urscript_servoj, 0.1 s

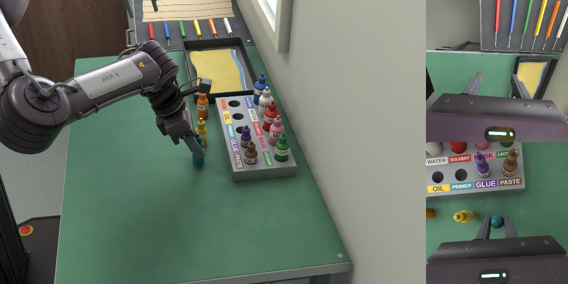R joints 38 52 -67 108 -52 -50 118, 470 -186 850, 42 0 -91, 0 -100 0, 26. L joints 98 86 -115 128 -66 -17 38, 373 332 950, 21 -1 -98, 98 0 21, 60. Torso joints 804. Base. Camera 383 -1126 1610, 10 78 -62, 99 -13 -1
servoj([0.6672, 0.9001, -1.1654, 1.8840, -0.9156, -0.8701, 2.0607]) # right
rq_move(195) # right
servoj([1.7118, 1.5037, -2.0155, 2.2282, -1.1496, -0.3040, 0.6630]) # left
rq_move(116) # left
set_torso([0.804])
set_base([0.000, 0.000, 0.0000])

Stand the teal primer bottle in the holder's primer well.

servoj([0.6791, 0.9002, -1.1343, 1.9100, -0.9933, -0.8712, 2.1154]) # right
rq_move(203) # right
set_base([0.000, 0.000, 0.0003])
